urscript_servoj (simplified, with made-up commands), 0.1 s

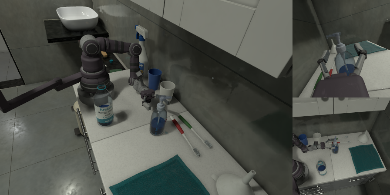R joints -66 95 -23 101 78 -1 -74, 340 37 128, 90 -39 19, -40 -92 0, 72. Camera 597 -366 542, -48 61 -63, 75 66 7
servoj([-1.1590, 1.6590, -0.3980, 1.7629, 1.3633, -0.0254, -1.2945])
rq_move(57)

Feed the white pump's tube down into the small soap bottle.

servoj([-1.1882, 1.3909, -0.2912, 2.0313, 1.3004, -0.1029, -1.3070])
rq_move(21)
